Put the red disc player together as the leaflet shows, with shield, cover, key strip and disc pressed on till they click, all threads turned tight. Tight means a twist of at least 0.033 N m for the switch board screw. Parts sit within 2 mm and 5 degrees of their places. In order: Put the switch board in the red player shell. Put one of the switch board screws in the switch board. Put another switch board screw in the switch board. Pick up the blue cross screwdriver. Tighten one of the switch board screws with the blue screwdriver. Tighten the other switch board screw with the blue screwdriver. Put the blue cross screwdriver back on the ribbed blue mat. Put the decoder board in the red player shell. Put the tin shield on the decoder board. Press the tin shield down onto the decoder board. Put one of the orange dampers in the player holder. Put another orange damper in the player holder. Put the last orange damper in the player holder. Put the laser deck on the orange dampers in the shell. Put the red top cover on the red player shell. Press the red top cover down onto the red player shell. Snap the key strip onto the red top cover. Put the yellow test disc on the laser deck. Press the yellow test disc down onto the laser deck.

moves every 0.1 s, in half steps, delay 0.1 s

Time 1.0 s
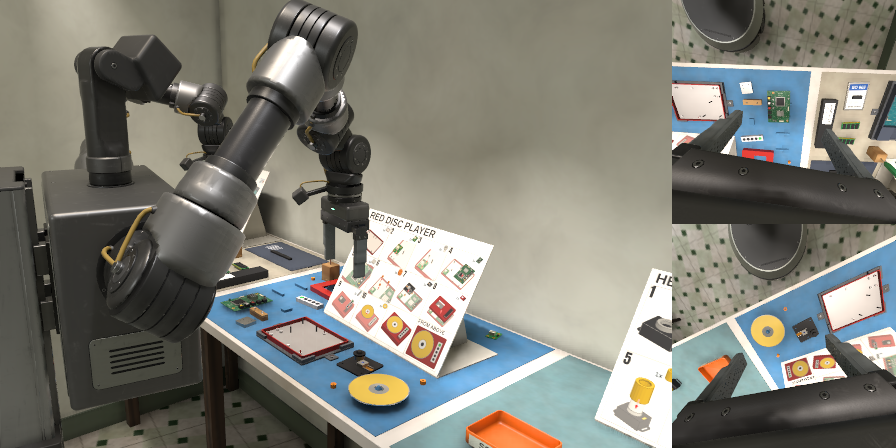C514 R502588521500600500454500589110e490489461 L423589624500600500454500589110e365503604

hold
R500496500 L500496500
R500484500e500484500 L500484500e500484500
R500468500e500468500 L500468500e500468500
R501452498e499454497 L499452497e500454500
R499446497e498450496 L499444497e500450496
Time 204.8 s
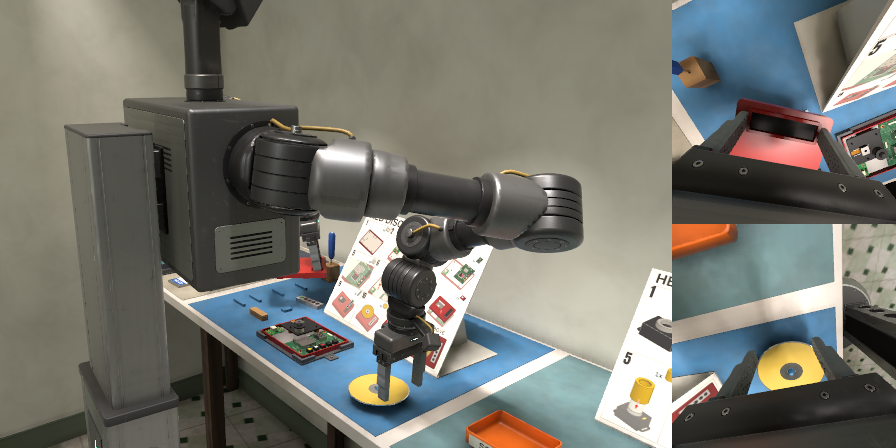C514 R529642499497600504422500438076e576548463 L484625635518598501500501400095e422527656

L483500382497536501500e548500493
L489500383497536501500e570500487
L496502382499536502500e589502482
L503502382500538500500e603508474
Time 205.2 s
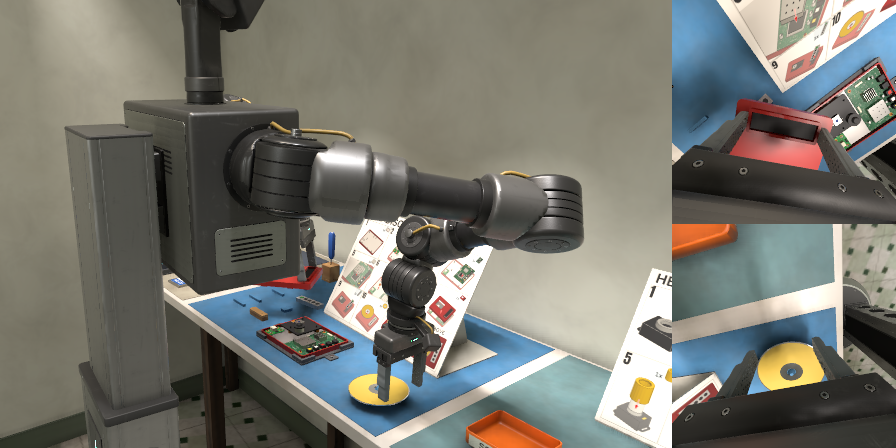C514 R529642499497600504422500438076e576548463 L480625610517598496473501404095e435528654

L511504381500540500500e616514463
L516508384500542500500e625516452
L528504387499542502500e627512439
L533508387499542502500e627512428
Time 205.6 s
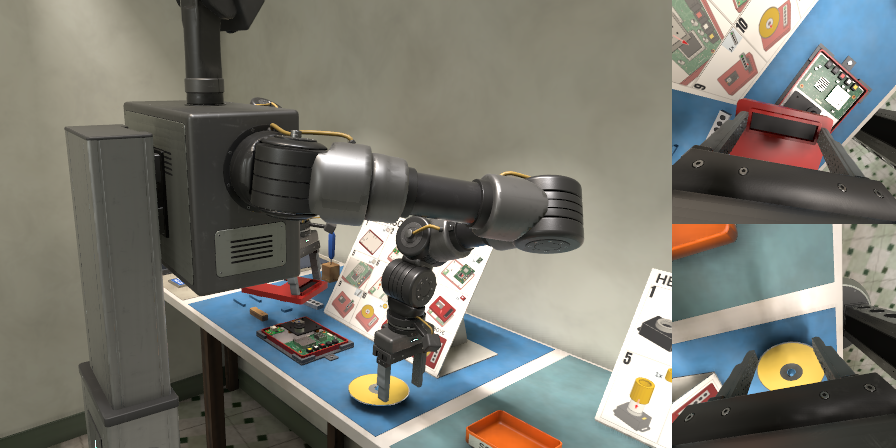C514 R529642499497600504422500438076e576548463 L481626590516598492451501413095e452530647

L534508388500542500500e619514421
L533510394498540499500e604516419
L526526418498532499500
L516548444500522500500
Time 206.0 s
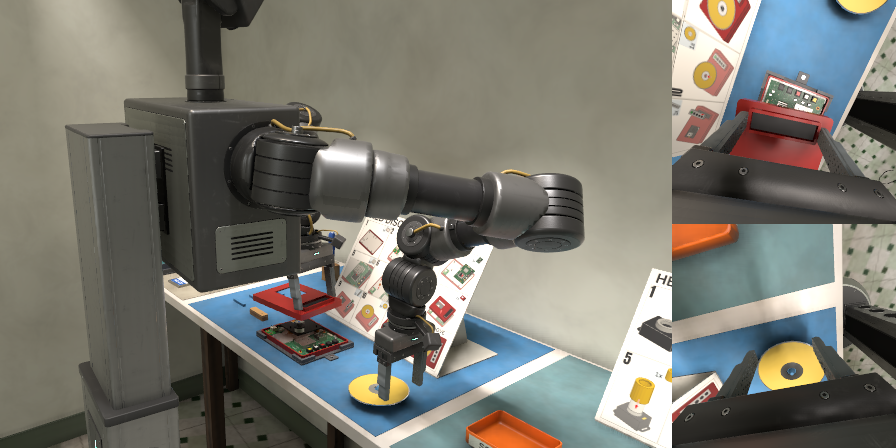C514 R529642499497600504422500438076e576548464 L488628566512598487426500433095e479535629

L509550473
L502546492
L499528502
hold
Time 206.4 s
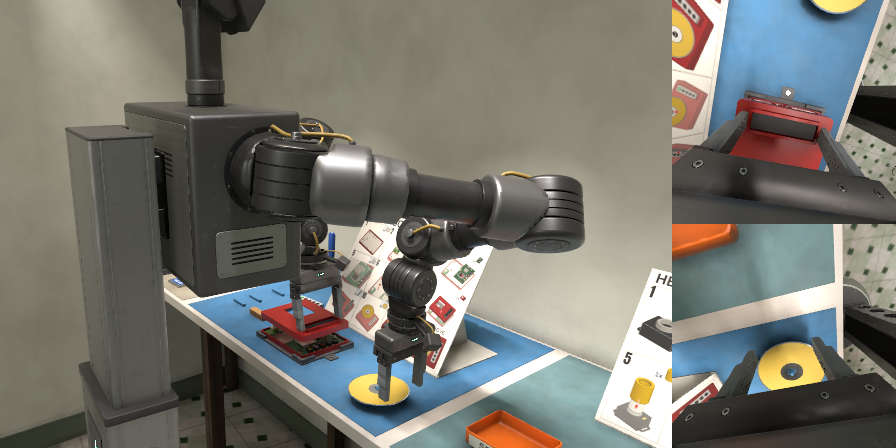C514 R529642499497600504422500438076e576548464 L490637561511598487422501438095e481543626

L500500500500500500500
L500498500
hold
hold
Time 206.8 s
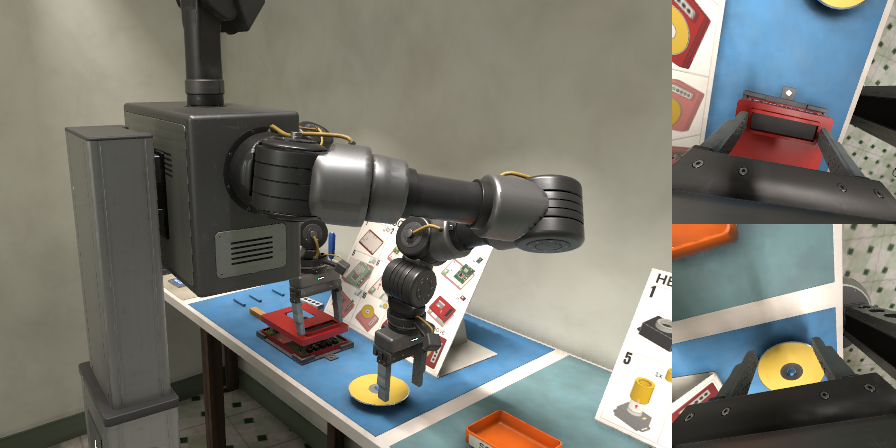C514 R529642499497600504422500438076e576548464 L490638561511598487422500438095e481543626

hold
L500504500
L500506500
L498510499
L499510502
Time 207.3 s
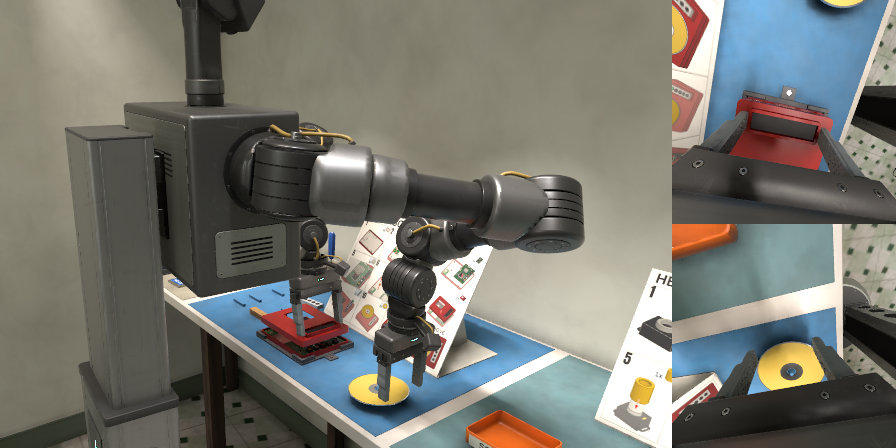C514 R529642499497600504422500438076e576548464 L490639561511598487422500438095e480544626

L499510502
L500510500
L498510499
L498510499
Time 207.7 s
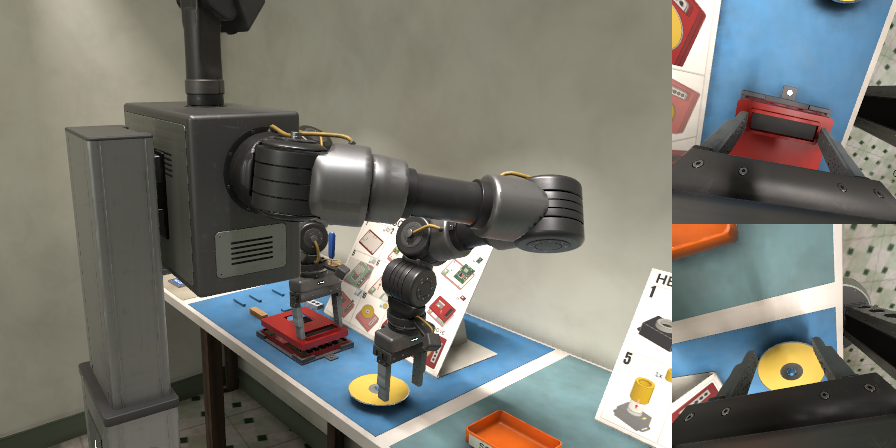C514 R529642499497600504422500438076e576548464 L489641561511598487422500438095e480546626

L500510500
L500510500
L500510500
L500510500
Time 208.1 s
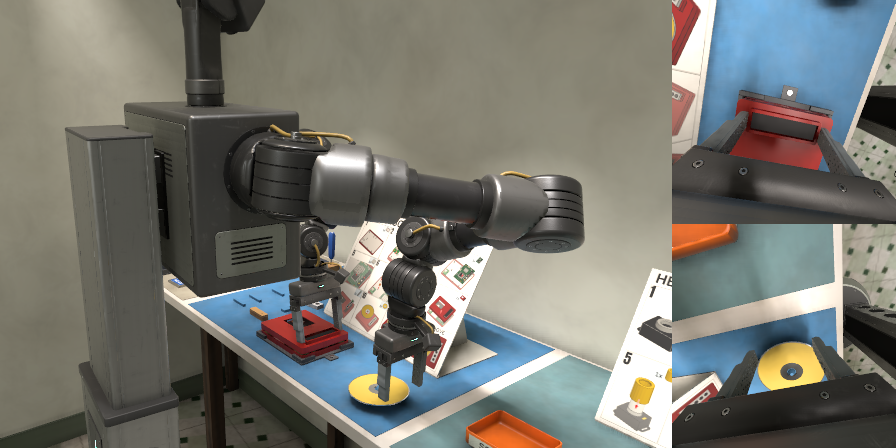C514 R529642499497600504422500438076e576548464 L489643561511598487422500438095e479549626

L500510500
L500500500
hold
hold
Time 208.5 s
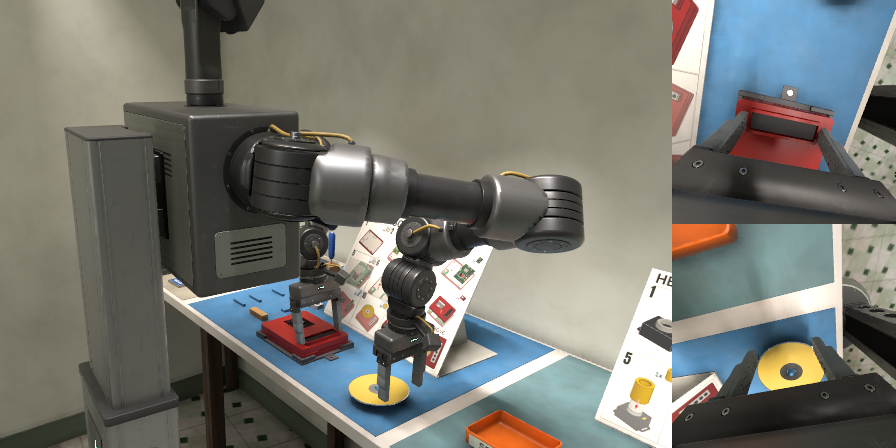C514 R529642499497600504422500438076e576548464 L489644561511598487422501438095e479549626

hold
hold
hold
L500500500500500500510
L500500500500500500508
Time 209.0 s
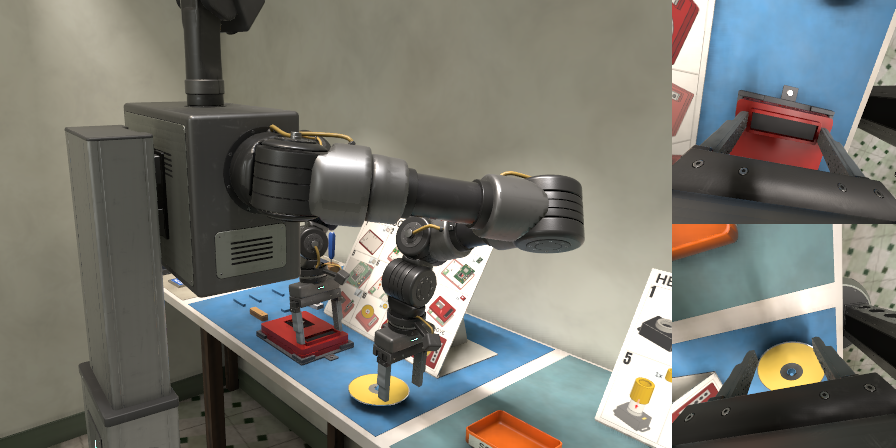C514 R529642499497600504422500438076e576548464 L489644561511598487422500438095e479549626

hold
hold
hold
L491498511502500504500
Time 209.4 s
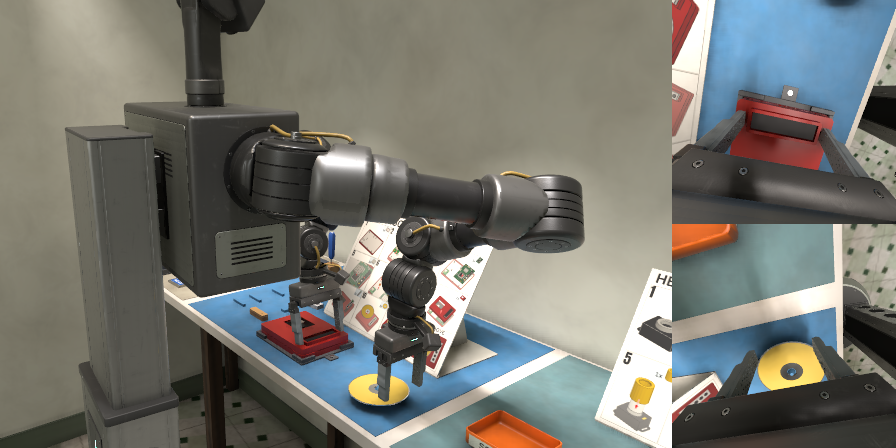C514 R529642499497600504422500438076e576548464 L489644561511598487422500438103e479549626

L479498525508500507500
L463498544515500511500
L455500555517500514500
L459500550515500513500
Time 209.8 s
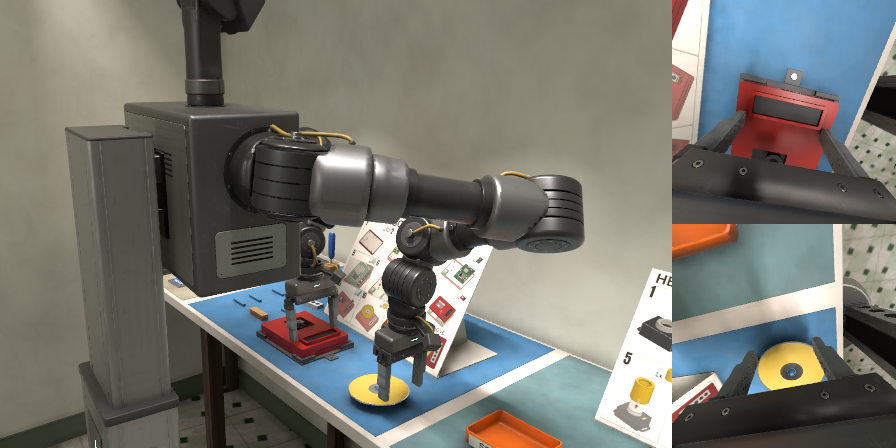C514 R529642499497600504422500438076e576548464 L484643568505600494422500438103e479546627

L468502539512500511500
L481510521
L492518509
L499520502
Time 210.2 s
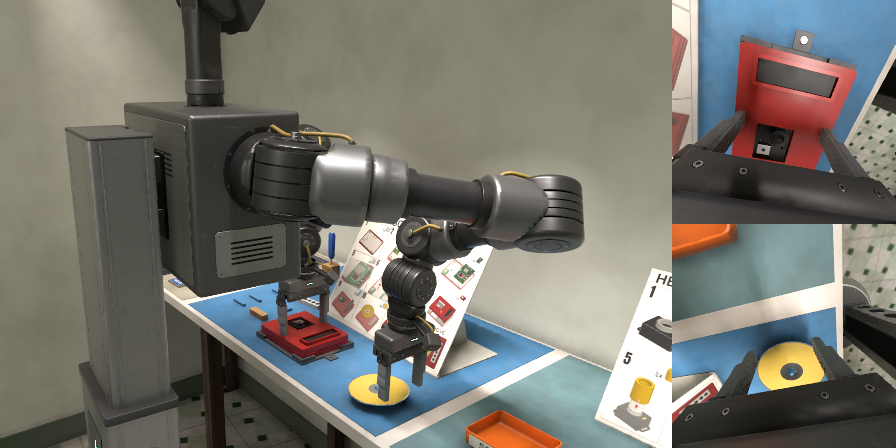C514 R529641499497600504422500438076e576548464 L479644573500600499422500438103e479546628

L500524500
hold
L500522500500500500500
hold
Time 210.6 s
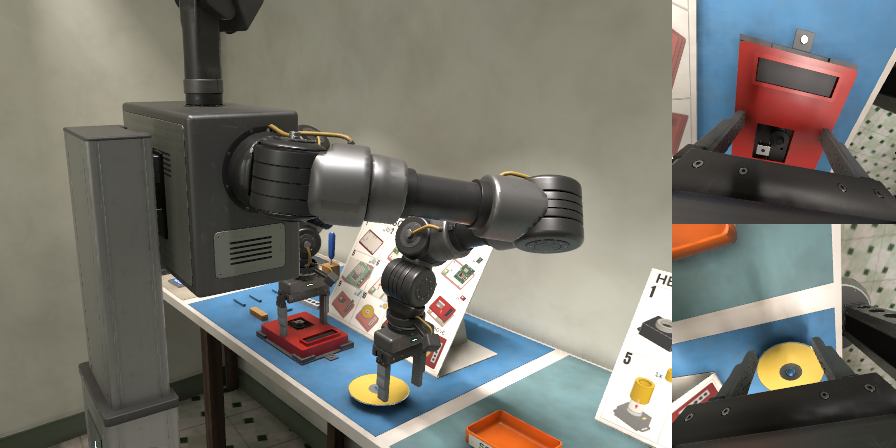C514 R528642499497600505422500438076e576548464 L479644573500600500422500438103e479546628

hold
L500512500
L500500500
L500480500
L498458503500496500460e505458499
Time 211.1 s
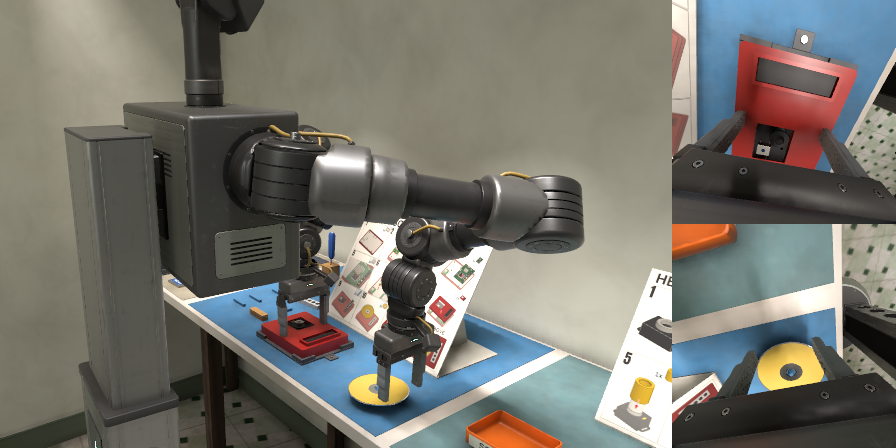C514 R529642499497600504422500438076e576548464 L479644574500600500422500438103e479545628

L493444512500478500460e496444511
L488448525500456500460e480444523
L480464542500432500500
L476480553500416500460
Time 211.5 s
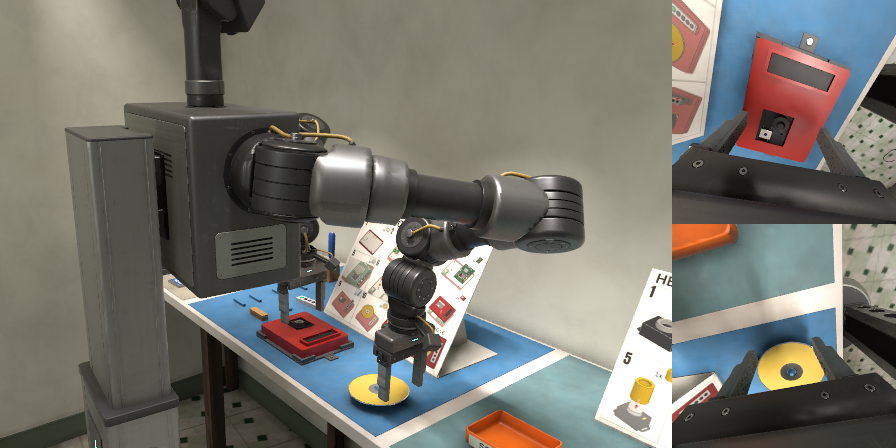C514 R529642499497600504422500438076e576548464 L478636576500600500431500428089e478537630

L473492558500408500462
L474492557500406500500
L477492556500406500500e436482544
L480494555500408500500e439480538
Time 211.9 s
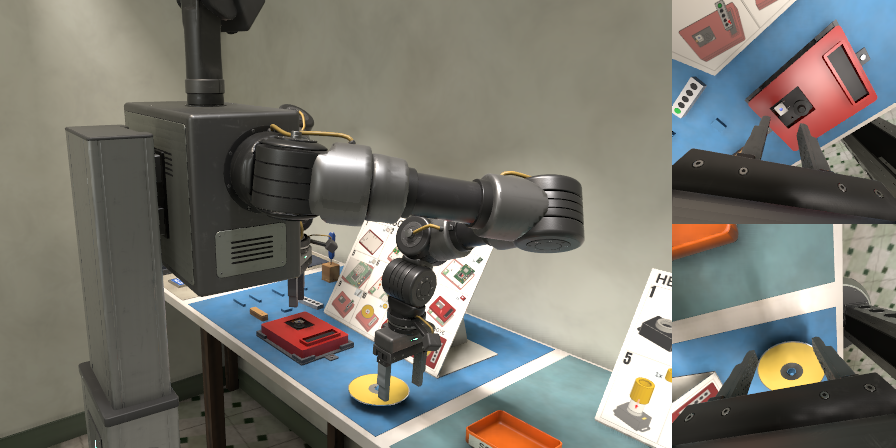C514 R529642500497600504422500438076e576548463 L474633587500600500484500401037e466533639

L483496557500408500500
L488496558500406500500
L492500558500406500500
L498502556500408500500e435514529
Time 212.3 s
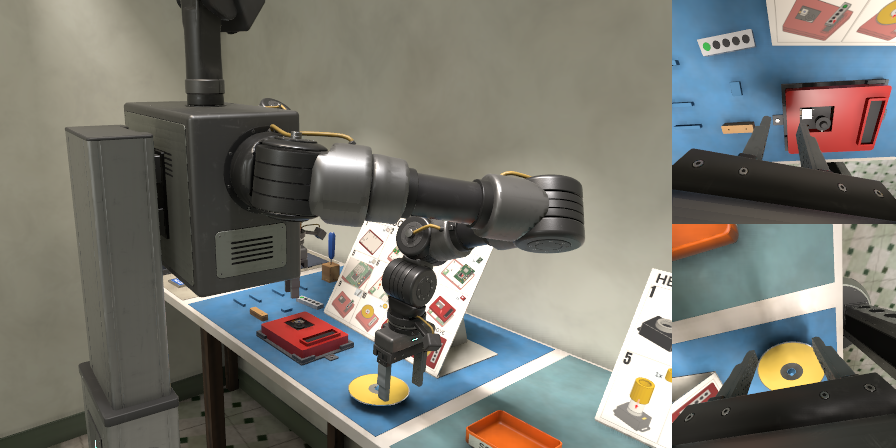C514 R529642499497600504422500438076e576548463 L471631599500600500552500415037e450530649

L504504558502406501500
L508506558502406501500
L513508558500406500500
L515510557500408500500
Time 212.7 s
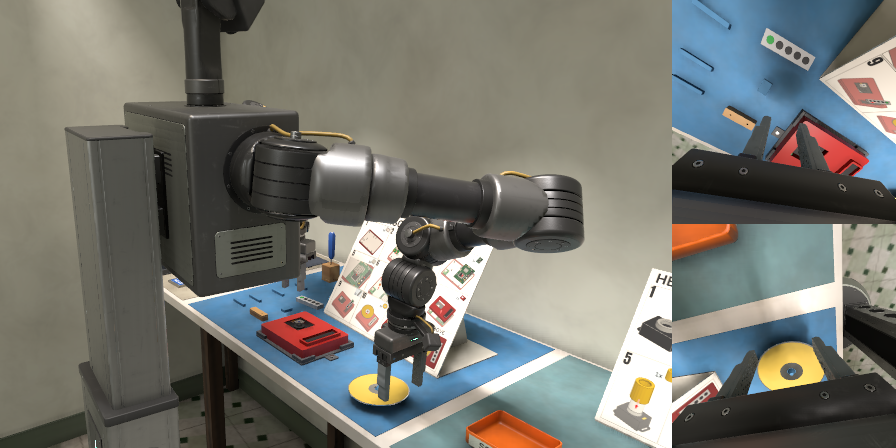C514 R529641499497600504422500438076e576548463 L472632610500600500593500463037e439532653

L520512558500408500500
L523514557500406500500e485504505
L525514556501406498500
L525514556500410500500
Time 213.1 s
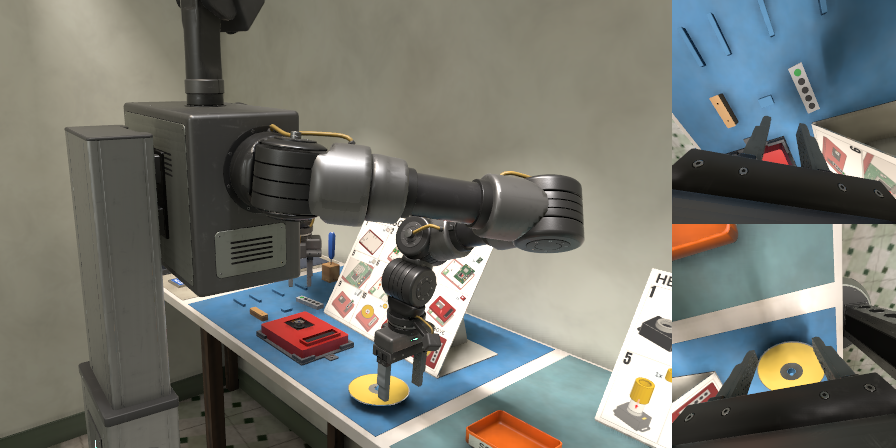C514 R529642499497600504422500438076e576548464 L476635622500600500597500525037e435533654

L520522549500422500500
L516532540500438500500
L509542521502464501500
L505540507503486499500
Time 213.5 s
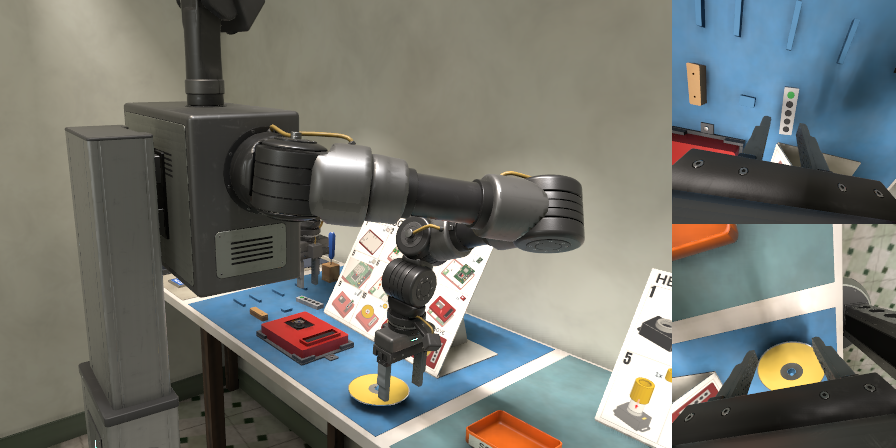C514 R529641499497600504422500438076e576548464 L480640631500600499573501568037e435538654

L500528500
L500512500501500498500
hold
hold
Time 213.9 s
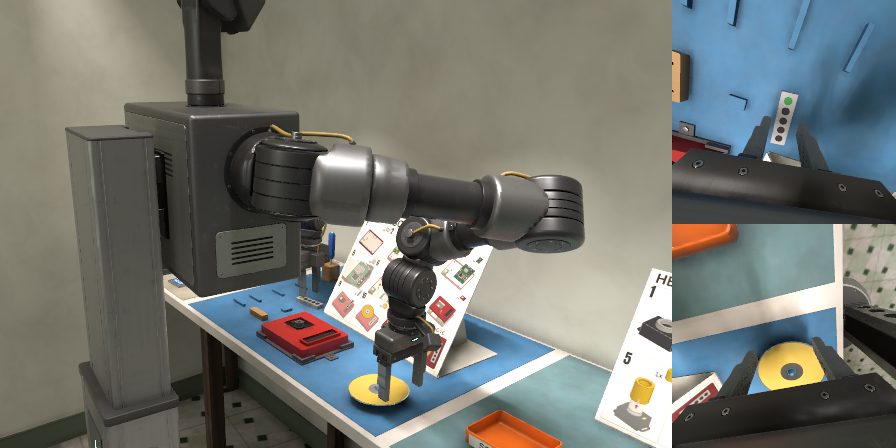C514 R529642499497600504422500438076e576548464 L480645631500600500571500571037e435540653

hold
L499510497
L499518497
L500524496
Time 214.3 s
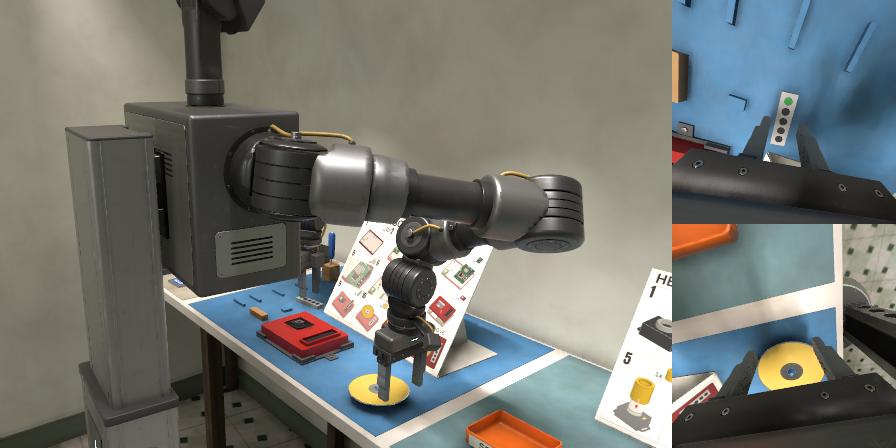C514 R529642499497600504422500438076e576548464 L480646631500600500571500570037e435542653

L501522498
L501518498
L500514500e505502499
hold
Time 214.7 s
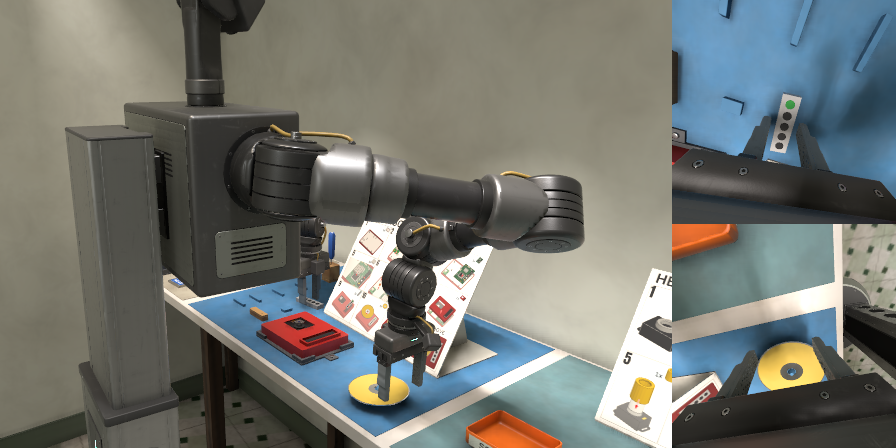C514 R529642499497600504422500438076e576548464 L480650630500600500571500571037e436544653

hold
hold
L500500500499500502463
hold
L500500500500500500500
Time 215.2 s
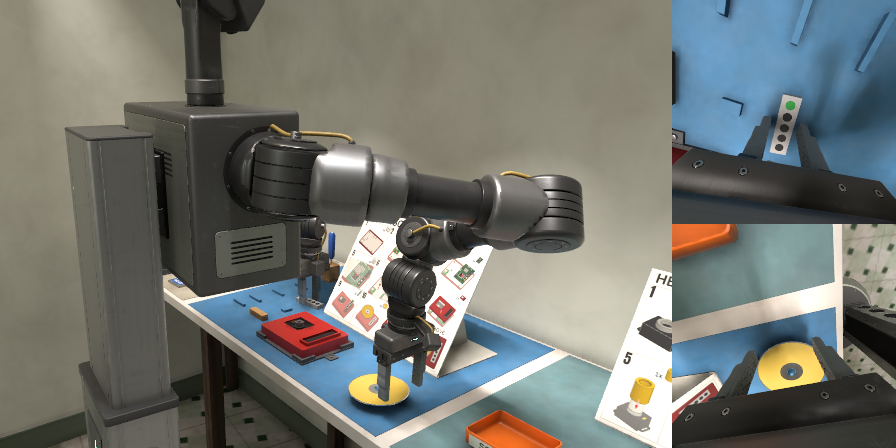C514 R529642499497600504422500438076e576548464 L480650630499600500571501570031e437543652

hold
hold
hold
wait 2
L500478500
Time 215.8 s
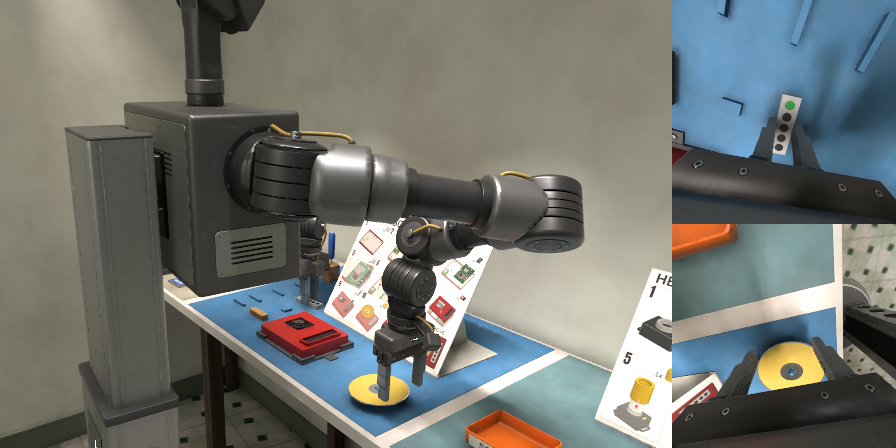C514 R529642499497600504422500438076e576548464 L480650630500600500571500571022e437544653

L501454498
L502424497
L502410489500504500500
L505412468500522500500
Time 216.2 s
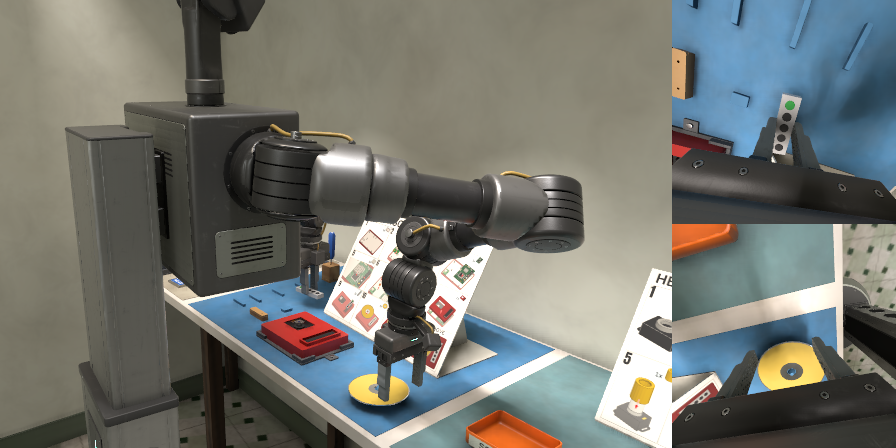C514 R529642499497600504422500438076e576548464 L480638630500600500571500570022e434536654

L510430439499542502500e529450494
L513460410499564502500
L518482393499576502500
L518498385499582502500
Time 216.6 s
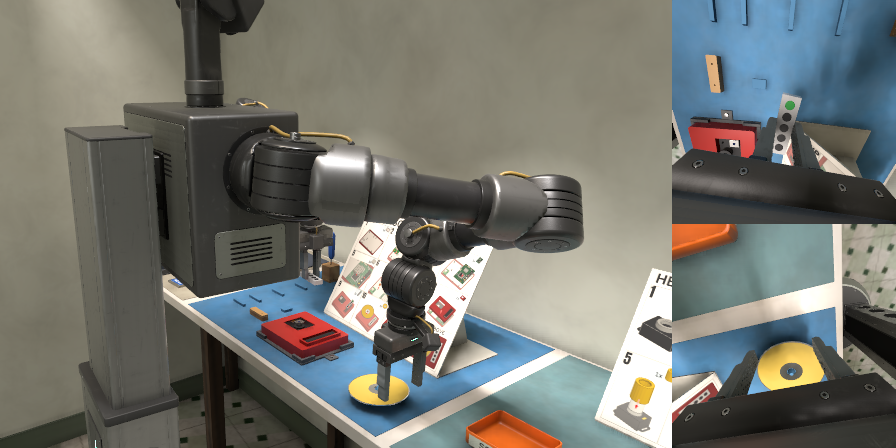C514 R529642499497600504422500438076e576548464 L482628615500600500592500539022e443530651

L518500381500582500500
L517500383500582500500e611504444
L518500381500582500500e614502434
L519502384500580500500e609504427
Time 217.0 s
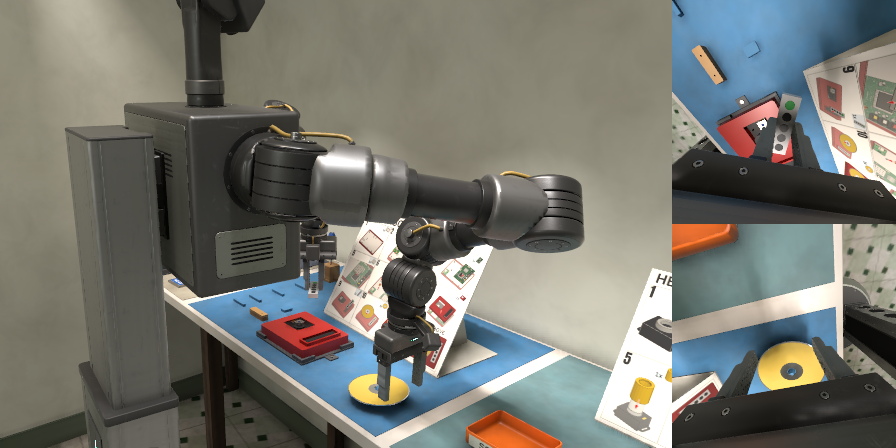C514 R529641500497600504422500438076e576548464 L485628592500600501599500484022e465531640

L518502381498580499500
L518502385500580500500
L516504389499578502500
L513522413500560500500
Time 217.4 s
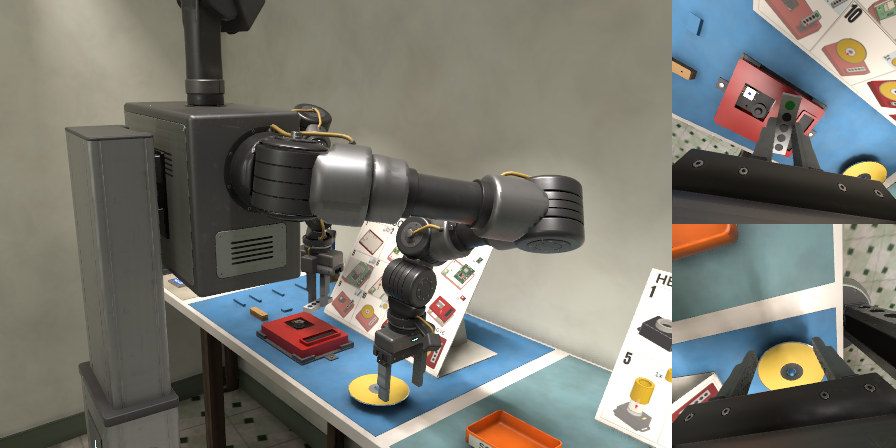C514 R529642499497600504422500438076e576548464 L488629571500600501580500440022e480532628

L509540440500540500500
L504550472498520499500
L501546491
L499530502
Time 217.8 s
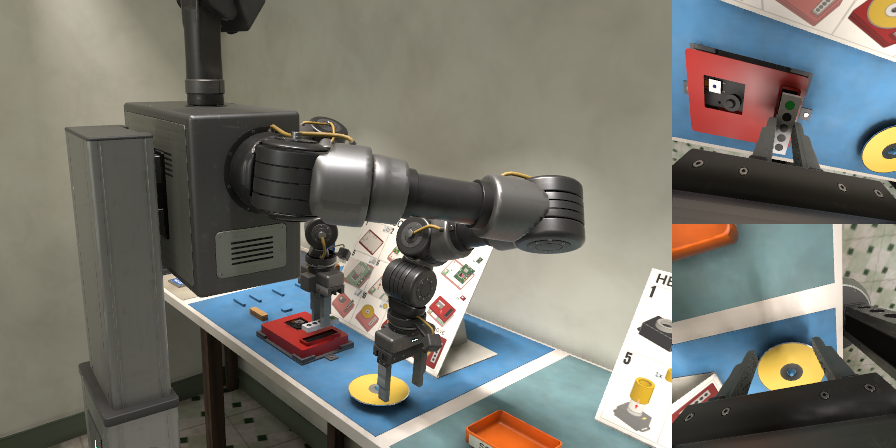C514 R529642499497600504422500438076e576548464 L490636561500600500562500421022e490539615

hold
hold
hold
hold
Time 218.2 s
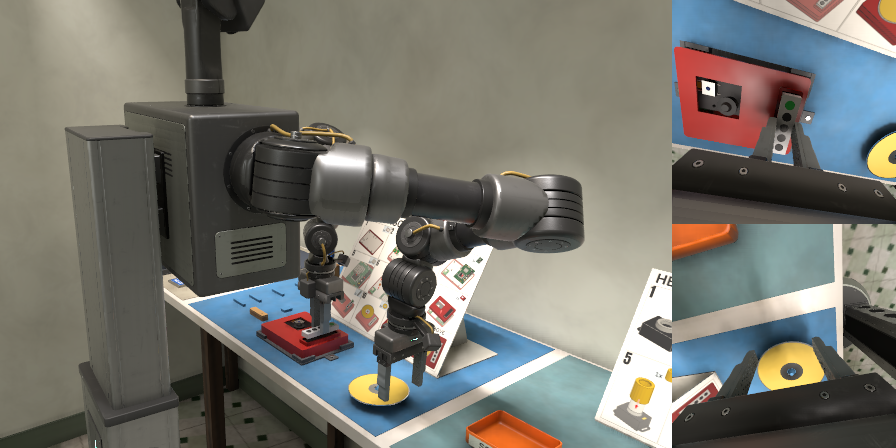C514 R529642499497600504422500438076e576548464 L490639561500600500562500422022e489543616

L500500500
L500502500
L500506500502500501500
L498508499
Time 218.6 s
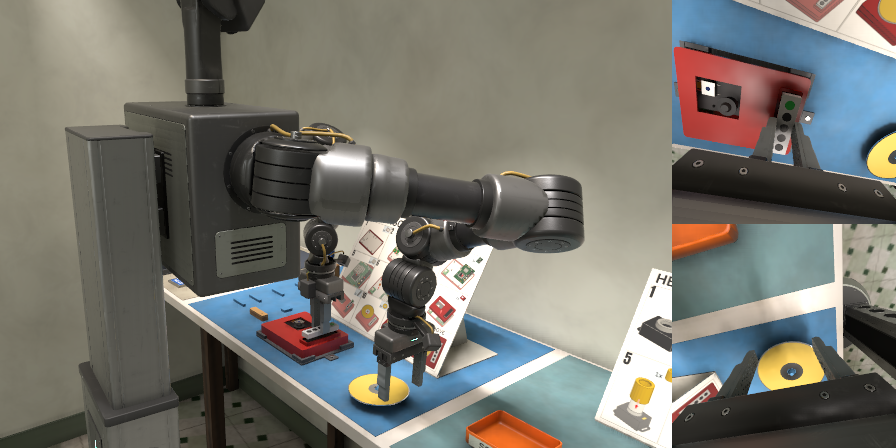C514 R529642499497600504422500438076e576548464 L490639561500600500562500422022e489544615

L498510499
L500510500
L500512500
L500512500
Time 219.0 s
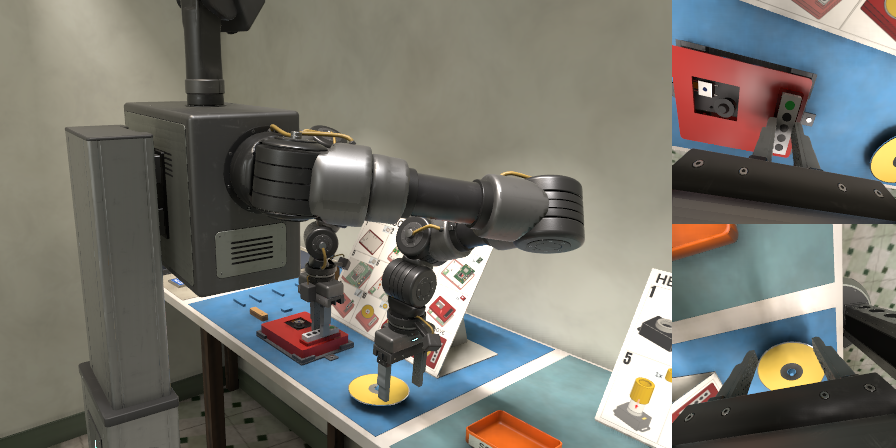C514 R529642499497600504422500438076e576548464 L490641561500600501562501422022e489545615

L500498500
L500492500
hold
hold
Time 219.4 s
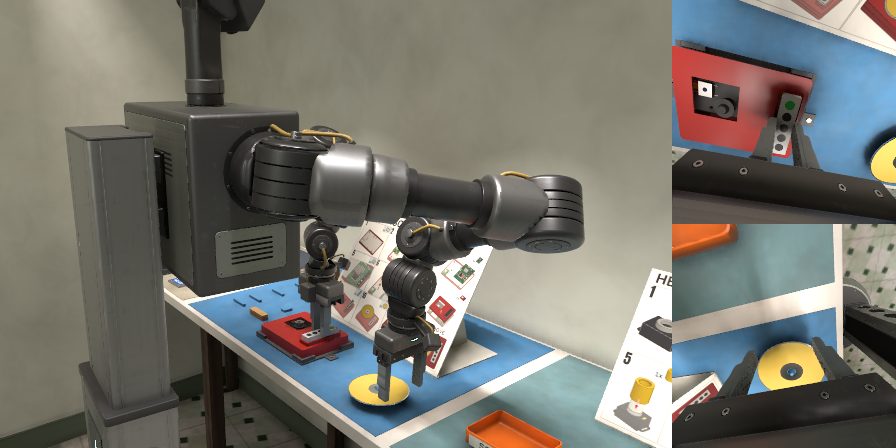C514 R529642499497600504422500438076e576548464 L489641561500600501562501422022e489545615

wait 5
L500504500
L500506500
L500508500
L500506500
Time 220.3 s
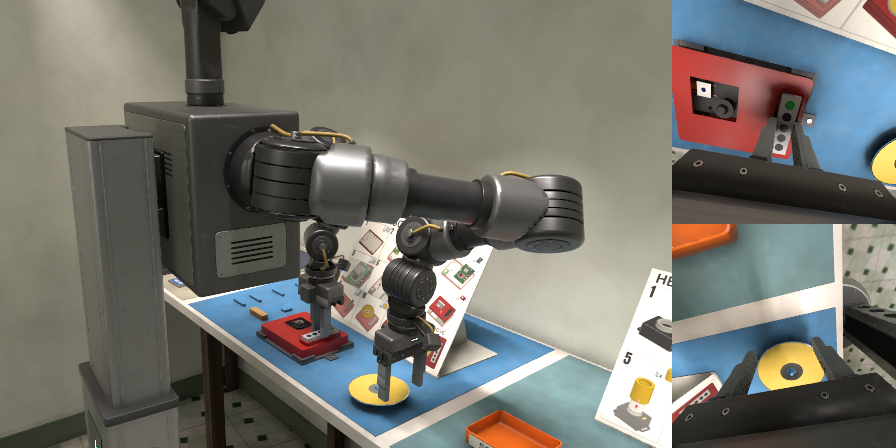C514 R529642499497600504422500438076e576548464 L490642561500600501562501422022e489546615

L500508500
hold
L500500500
hold
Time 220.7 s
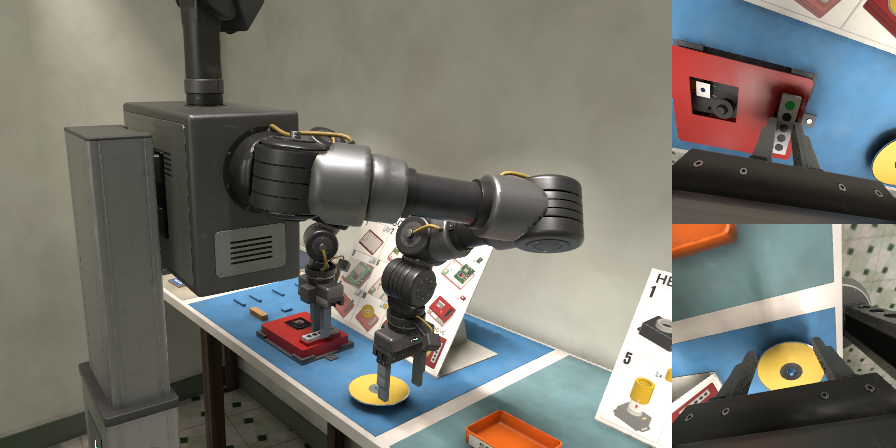C514 R529642499497600504422500438076e576548464 L490642561500600501562501422022e489546615

hold
hold
hold
hold
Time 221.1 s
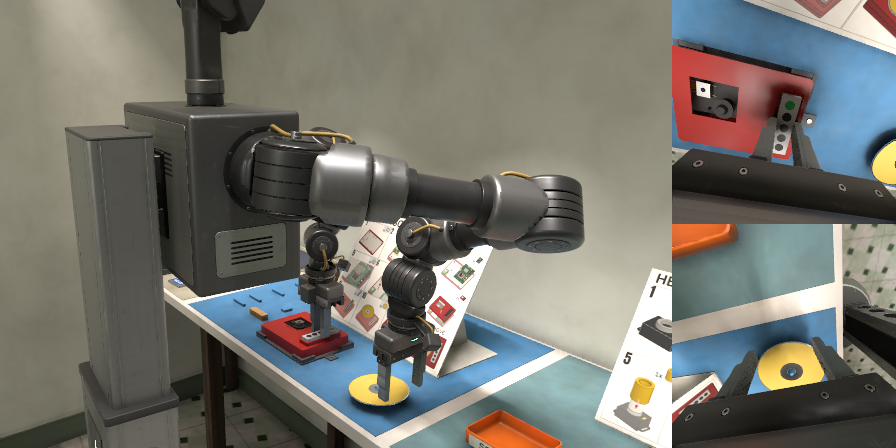C514 R529642499497600504422500438076e576548464 L490642561500600501562501422022e489546615

L500506500
L500510500
L500514500
L500518500
hold
L500516500
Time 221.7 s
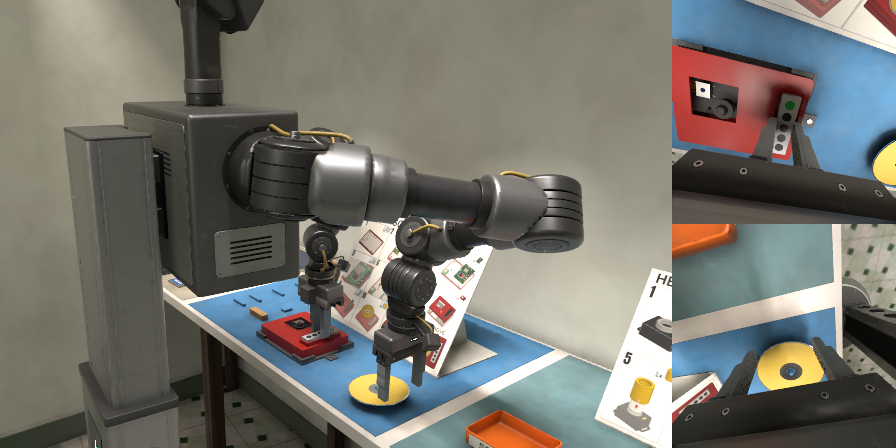C514 R529642499497600504422500438076e576548464 L489642561500600501562501422022e489546615

hold
hold
L500508500
L500502500500500500510
L500500500500500500508
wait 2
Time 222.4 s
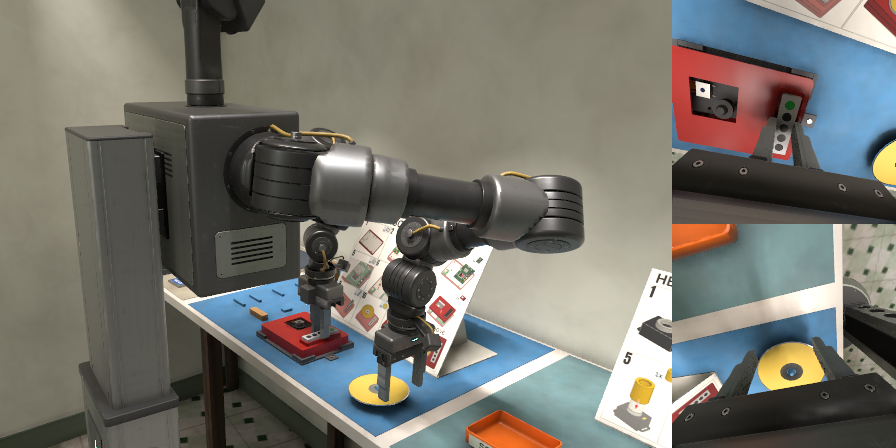C514 R529642499497600504422500438076e576548464 L490642561500600501562500422031e489546615

L500496500
L500480500
L501462498500496500540
L509448484499482502540
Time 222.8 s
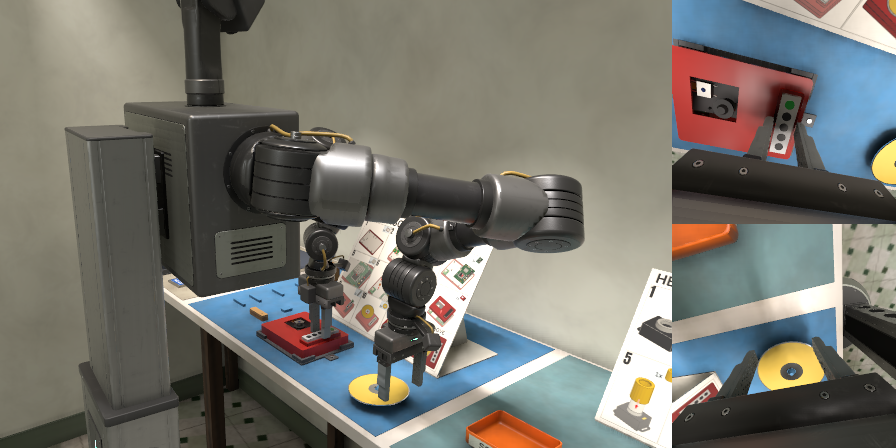C514 R529641499497600504422500438076e576548464 L490640561500600501562500422030e489543615

L516448468497462501540
L528462447497440501535e534452453
L535480435497422501500e541460433
L540492426499412502500
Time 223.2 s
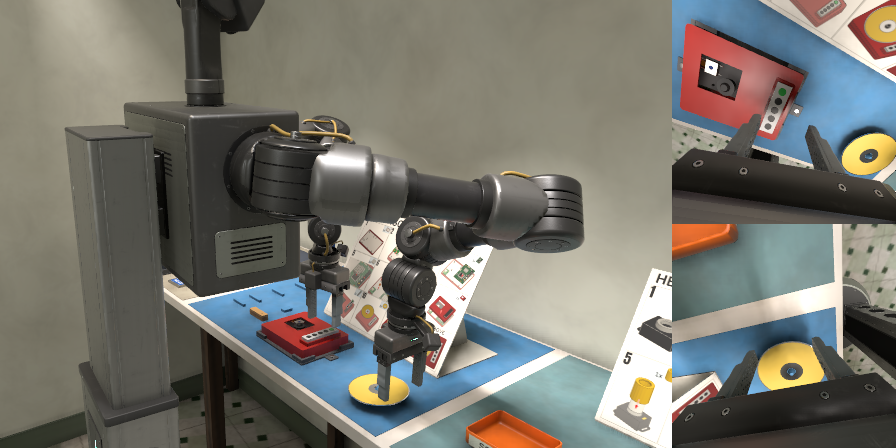C514 R529641500497600504422500438076e576548464 L493631554500600499582500443076e495535607

L541496425496410502500
L541502425497412501500
L540510426496412500500
L540516426497412498500
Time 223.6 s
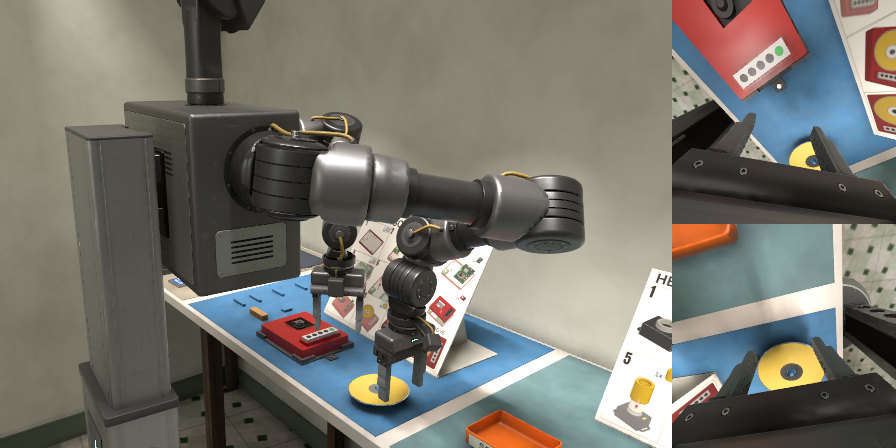C514 R529642499497600504422500438076e576548464 L501631539499600497600501500076e501537594

L542520427497412498500
L537526436498422499500e515534442
L529532450498436499500e510534450
L517538471499462497500e505530468
